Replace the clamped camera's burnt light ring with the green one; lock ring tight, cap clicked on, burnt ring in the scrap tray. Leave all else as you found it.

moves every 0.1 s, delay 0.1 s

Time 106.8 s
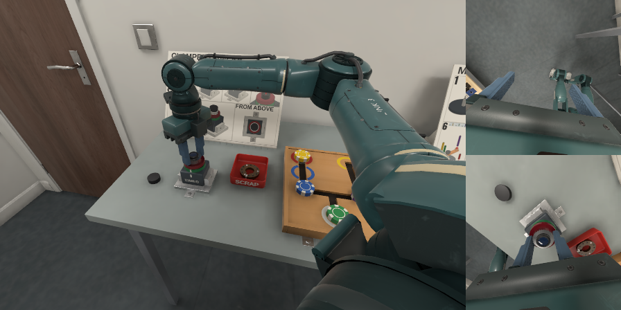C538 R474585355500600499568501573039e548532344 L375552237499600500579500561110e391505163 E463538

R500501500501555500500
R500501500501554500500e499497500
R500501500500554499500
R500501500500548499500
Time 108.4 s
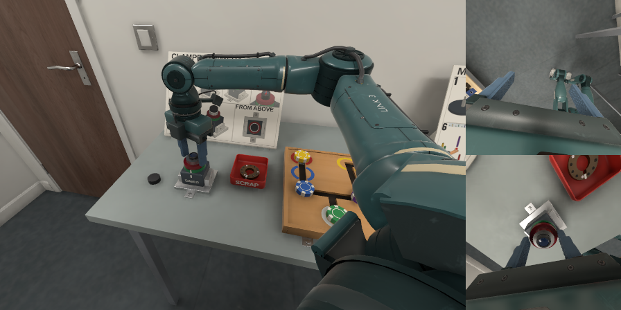C538 R474586355500600499580500440056e548530344 L375553237499600500579500561110e391505163 E463538

R500483500
R496478500500499500500
R491478500500497500500
R479486501500492500500
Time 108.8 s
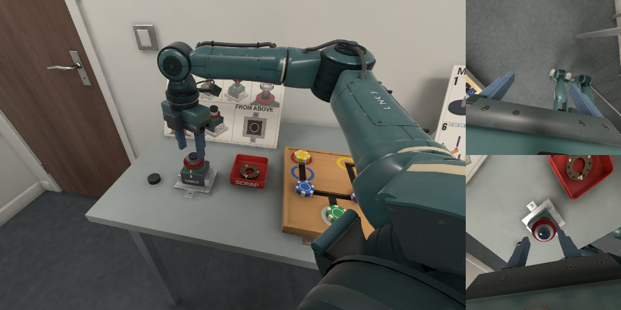C538 R473578355500600499581500441056e547528343 L375553237499600500579500561110e391505163 E463538

R466497501500487500500
R459504500500484499500
R458506500501483500500
R462510500501483501500
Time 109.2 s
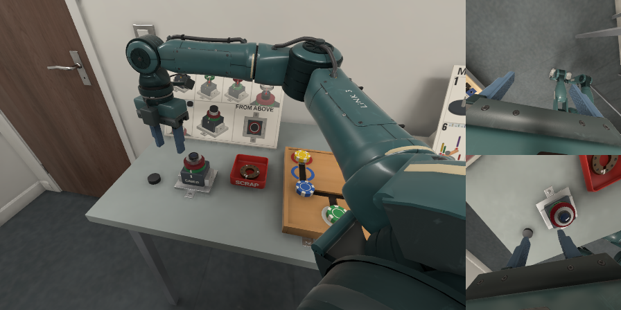C538 R460577355500600499590499456056e534527343 L375553237499600500579500561110e391505163 E463538

R468516500500483500500e469505493
R476523500500483500500
R483529500500482501500
R491531501500484501500
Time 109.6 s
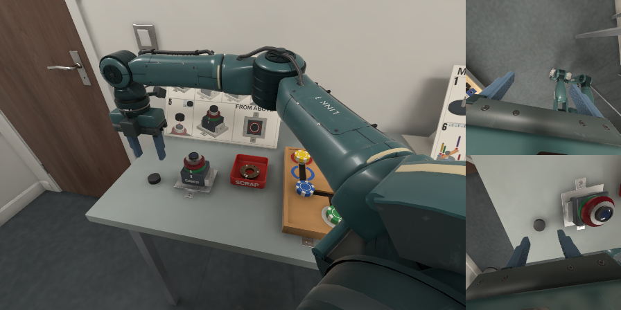C538 R446583355501600499598499480056e519529340 L375553237499600500579500561110e391505163 E463538

R496530501500487500500
R499524500501491500500
R500517499501494500500
R500509500500496501500
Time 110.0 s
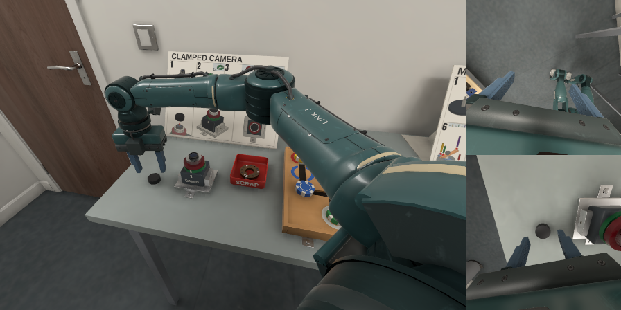C538 R443596356500600500600500500056e516536340 L375553237499600500579500561110e391505163 E463538

hold
R500500500500500500500
hold
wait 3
R499507500
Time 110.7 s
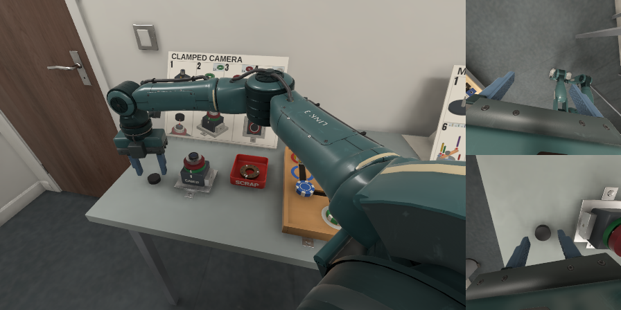C538 R443598356500600500600500504056e516538340 L375553237499600500579500561110e391505163 E463538

R499514500
R500516500e499504500
R500513500
R500508499
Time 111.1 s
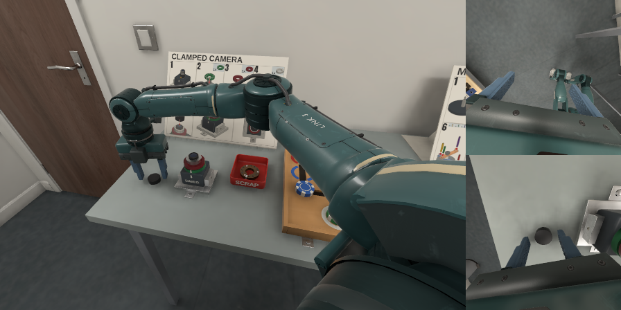C538 R443604356500600500600500504056e516540340 L375554237499600500579500561110e391506163 E463538

hold
hold
R500499500500500500467
hold
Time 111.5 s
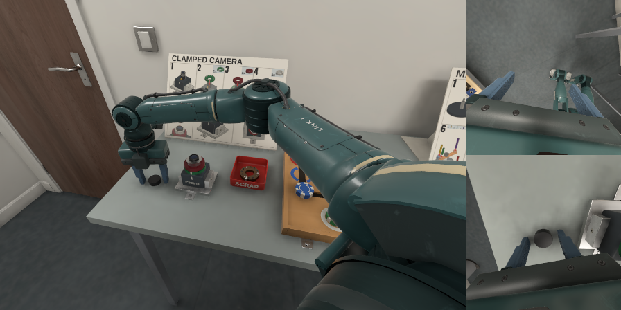C538 R443607355500600500600500504056e516542340 L375555237499600500579500561110e391506163 E463538

hold
hold
hold
hold
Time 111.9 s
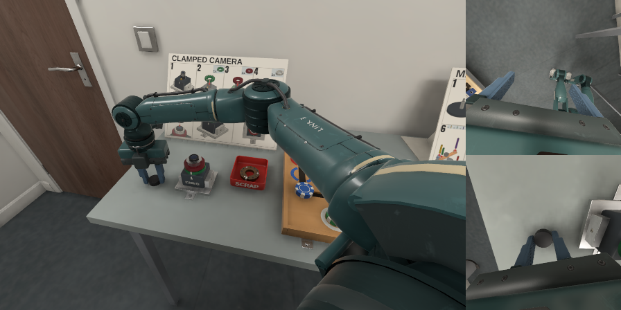C538 R443606355500600500600500504034e516542340 L375554237499600500579500561110e391506163 E463538

hold
hold
R500490501500496500500
R500478501500492500500
R500465500500488500500
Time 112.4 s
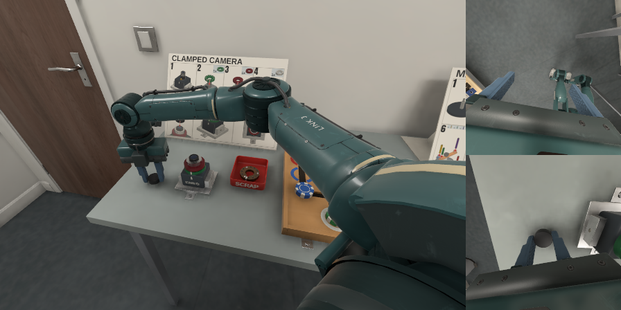C538 R443603356500600500600500508033e516541340 L375554237499600500579500561110e391506163 E463538

R501459500500485500500
R506460500500483500500
R512464500500482500500e512481502
R521472500500483499500e520485504
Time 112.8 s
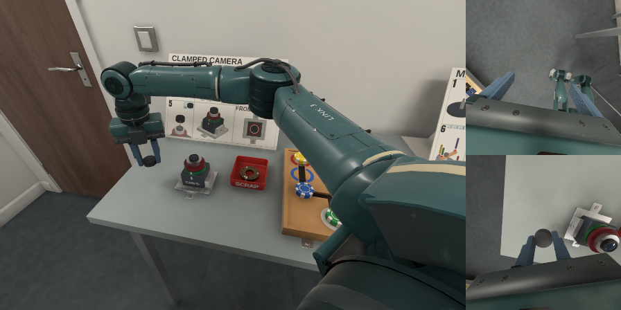C538 R445586356499600500595500531033e518534341 L375554237499600500579500561110e391506163 E463538

R529478500499483499500e529488505
R537487500499483500500
R542493500500483500500
R542495500500483500500
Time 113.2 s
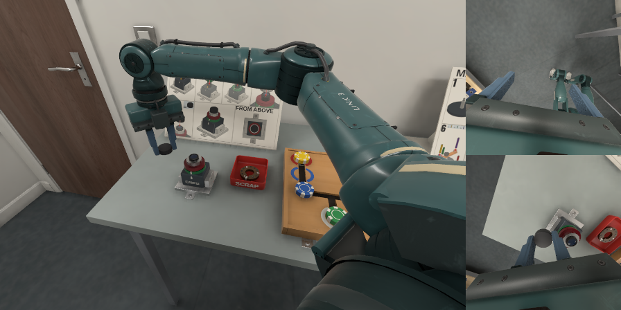C538 R459578355500600500583500555033e530528343 L375554237499600500579500561110e391506163 E463538

R538497500499486499500
R527502500499490499500
R515507500500495499500
R506510500500498500500
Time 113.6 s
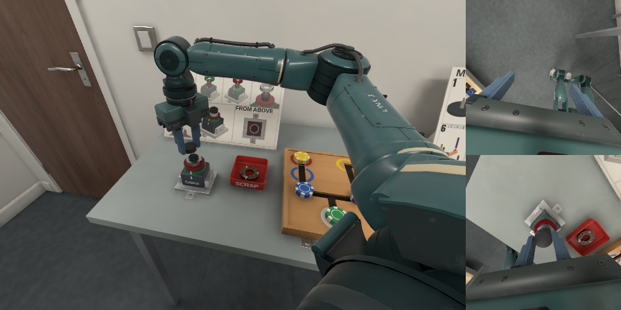C538 R473578355500600500571500570033e546529344 L375554237499600500579500561110e391506163 E463538

R501509500
R500505500
hold
hold
